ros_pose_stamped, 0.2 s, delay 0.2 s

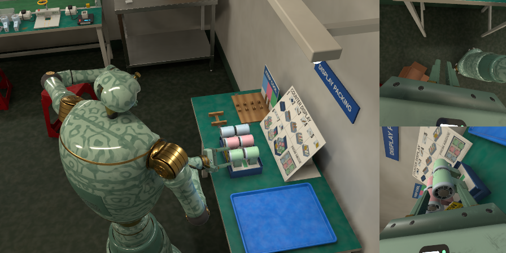R 464 -254 130, 84 -51 -20, -45 -43 -78, 67. L 454 316 213, 22 -37 -90, -87 -50 0, 14. Base. Camera -567 -765 1489, 57 41 -71, 56 -83 -2
right_pose: {position: {x: 0.4635, y: -0.2539, z: 0.1299}, orientation: {x: -0.573, y: 0.521, z: -0.621, w: 0.120}}
right_gripper: {position: 0.0665}
left_pose: {position: {x: 0.4542, y: 0.3160, z: 0.2131}, orientation: {x: 0.845, y: -0.488, z: 0.191, w: 0.108}}
left_gripper: {position: 0.0138}
base: {forward: 0.0000, left: 0.0000, turn_left: 0.000}

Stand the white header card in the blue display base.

right_pose: {position: {x: 0.4274, y: -0.2470, z: 0.1435}, orientation: {x: -0.597, y: 0.560, z: -0.559, w: 0.132}}
left_pose: {position: {x: 0.4538, y: 0.3160, z: 0.2135}, orientation: {x: 0.845, y: -0.488, z: 0.191, w: 0.108}}
base: {forward: 0.0001, left: 0.0000, turn_left: 0.000}
